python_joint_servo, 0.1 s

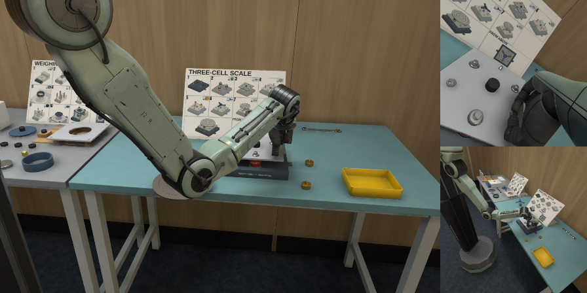R joints -10 25 89 20 -81 -31, 686 192 914, 2 1 -100, 73 69 2, 1, tips 22 40 129, 25 68 131, 8 53 78, -13 51 69. Torso joints 675. Base. Camera 19 -536 1405, 47 77 -44, 86 -52 0
arm.servo_j([-0.172, 0.435, 1.554, 0.347, -1.414, -0.540])
arm.gripper.move(0.001)
arm.move_thumb(0.022, 0.040, 0.129)
arm.move_index(0.025, 0.068, 0.131)
arm.move_middle(0.008, 0.053, 0.078)
arm.move_ring(-0.013, 0.051, 0.069)
torso.move(0.675)
base.move(0.000, 0.000, 0.000)

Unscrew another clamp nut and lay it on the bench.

arm.servo_j([-0.124, 0.520, 1.412, 0.533, -1.511, -0.872])
arm.gripper.move(0.000)
arm.move_thumb(0.022, 0.043, 0.128)
arm.move_index(0.025, 0.064, 0.129)
